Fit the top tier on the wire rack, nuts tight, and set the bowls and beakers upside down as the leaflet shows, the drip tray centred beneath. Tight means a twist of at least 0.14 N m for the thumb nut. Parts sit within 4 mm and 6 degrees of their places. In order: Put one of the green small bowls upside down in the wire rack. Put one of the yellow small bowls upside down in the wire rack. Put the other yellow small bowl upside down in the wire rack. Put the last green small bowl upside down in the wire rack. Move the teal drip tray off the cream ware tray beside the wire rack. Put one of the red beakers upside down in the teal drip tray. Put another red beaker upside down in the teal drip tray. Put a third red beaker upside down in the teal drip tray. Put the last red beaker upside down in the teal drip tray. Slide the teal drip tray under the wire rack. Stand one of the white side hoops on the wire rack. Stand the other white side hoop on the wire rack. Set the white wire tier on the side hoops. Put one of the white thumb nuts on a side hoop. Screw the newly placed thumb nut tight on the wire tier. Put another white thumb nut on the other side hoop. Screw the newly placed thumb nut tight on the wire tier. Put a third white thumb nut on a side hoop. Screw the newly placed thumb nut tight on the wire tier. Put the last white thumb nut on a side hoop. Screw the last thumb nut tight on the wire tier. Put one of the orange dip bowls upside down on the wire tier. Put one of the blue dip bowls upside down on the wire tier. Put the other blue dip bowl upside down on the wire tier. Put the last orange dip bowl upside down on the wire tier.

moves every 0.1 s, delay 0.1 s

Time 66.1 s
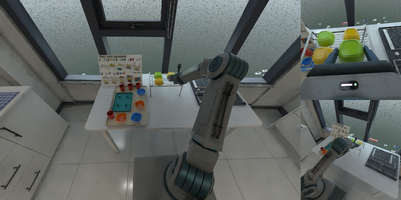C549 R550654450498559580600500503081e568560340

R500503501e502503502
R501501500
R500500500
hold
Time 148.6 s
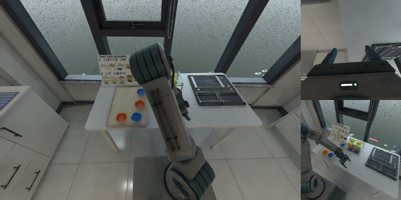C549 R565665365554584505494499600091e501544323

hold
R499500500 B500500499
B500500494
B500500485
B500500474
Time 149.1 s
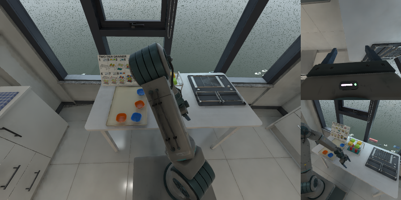C549 R564665365554584504494499600091e501545323

R502500500 B500500463
B500500454
B500500445
B500500438
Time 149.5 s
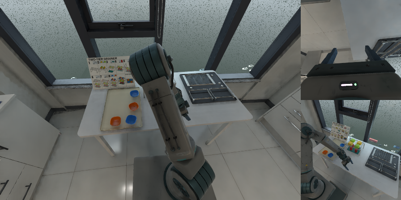C549 R565665365554584504494499600091e503545323

B500500432
R501500499 B500500426
B500500422
B500500418
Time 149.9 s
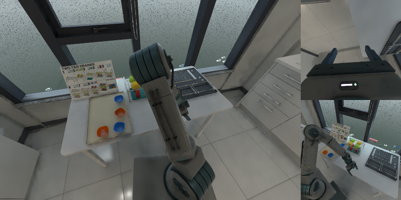C549 R565665365554584504494499600091e503545324

B500500417
B500500417
B500500419
B500500421
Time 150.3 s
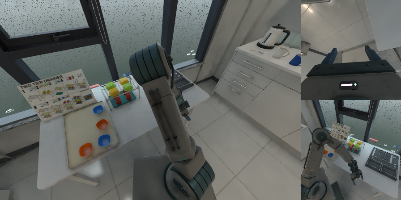C549 R565665365554584504494499600091e501545323

B500500425
B500500431
B500500438
B500500446
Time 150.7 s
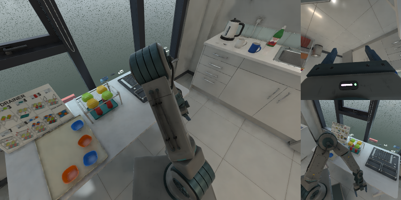C549 R565665365554584504494499600091e501544323

R499500500 B500500455
B500500465
B500500474
B500500485
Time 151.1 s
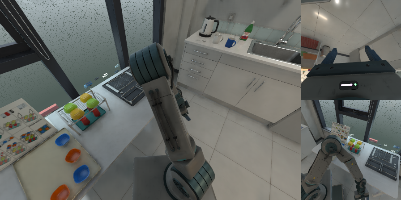C549 R565665365554584504494499600091e501545323

R499500501 B502500494
B510500500
B524500501
B539500501
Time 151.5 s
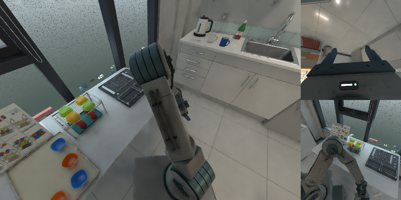C549 R564664365554584505494499600091e501545324

B551500501
B557500501
R500500500 B559500501
B556500500
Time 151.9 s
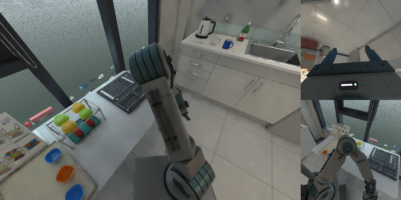C549 R564665365554584504494499600091e501545323

B548500500
B536500500
B522500500
B508500502
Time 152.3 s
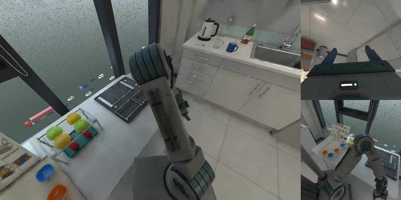C549 R564665365554584504494499600091e501545322

B504500508
B508500518
B515500530
B521501540
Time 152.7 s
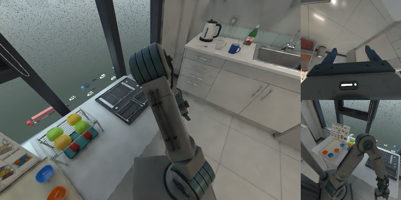C549 R564665365554584504494499600091e500545323

R499500500 B526501550
R499500501500499500500 B530502558
R499500501 B533502564
B537503570
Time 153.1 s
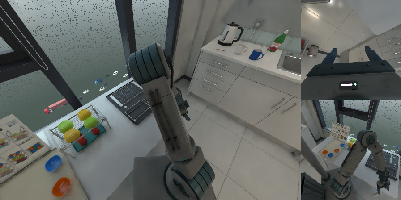C549 R564665365554584505493499600091e499544323

B540503575
B542503579
B542503579
B542503581
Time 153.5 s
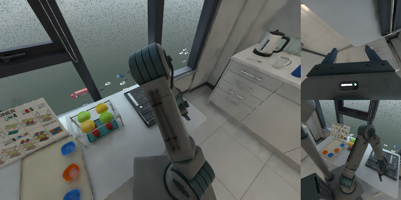C549 R564665365554584505493499600091e499544323

B542503580
B541503578
B539503574
B536503569
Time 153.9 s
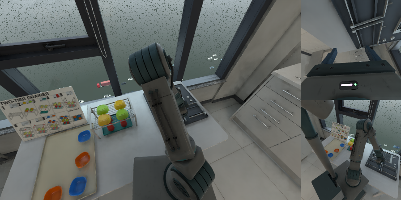C549 R564665365554584505493499600091e499544323

B533502561
B529502552
B524502544
B519501536
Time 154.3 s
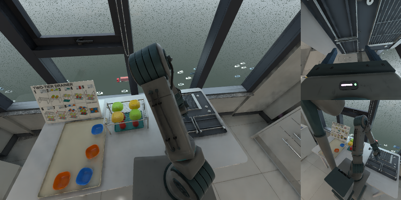C549 R564665365554584505493499600091e500544323

B514501525
R501500499 B508501515
R502500499
hold
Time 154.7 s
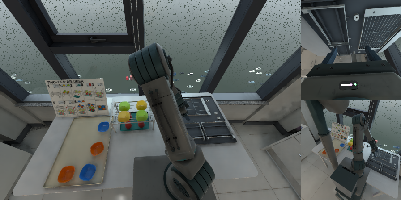C549 R564665365554584505493499600091e501544322

hold
hold
R505503497501502500460 B500500500
R510509494502504500460
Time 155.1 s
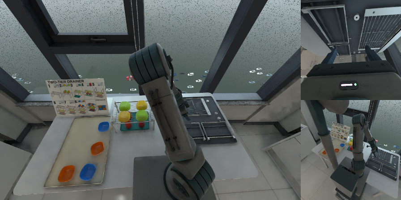C549 R565665364554584505494498600089e501545323

R511522493501504500460
R509532495499502500460
R506530497498500500466
R504521498
